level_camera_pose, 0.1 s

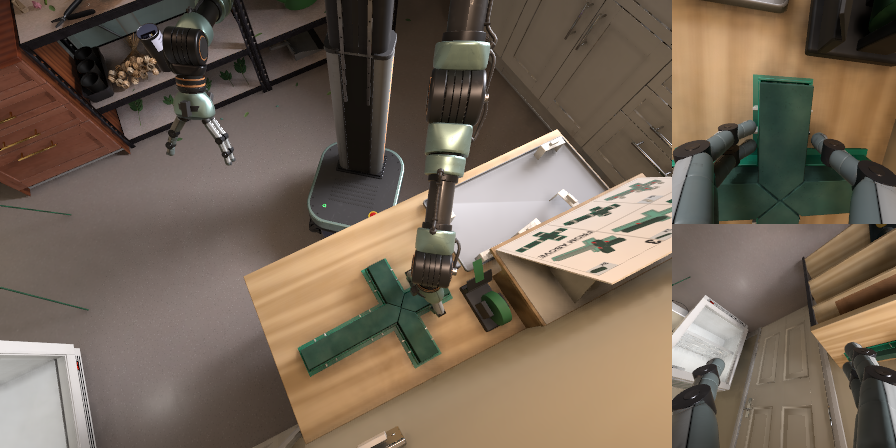R -382 697 465, -15 80 -58, 99 8 -14, 126, tips 0 -75 146, 12 74 147, -12 74 147. L 160 898 152, 11 99 -5, 46 -9 -88, 59, tips 0 39 145, 12 -38 146, -12 -38 147. Base. Camera 943, -7 93 36, 100 7 0
R404674366485580442599508486126t500500500i500500500m500500500 L540724288511599495546491412059t500500500i500500500m500500500 B500500500

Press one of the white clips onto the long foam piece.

L540722288510599495546491412062t500502500i500498500m500498500
